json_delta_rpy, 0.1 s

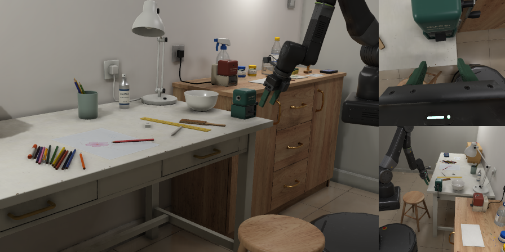R 446 201 829, 39 -12 -91, -31 -95 -1, 66. Camera -15 1974 1185, 40 -88 -25, -91 -42 3

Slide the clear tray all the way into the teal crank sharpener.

{"arm": {"position": {"x": -4.4, "y": 1.5, "z": 5.0}, "grip": 0.73}}
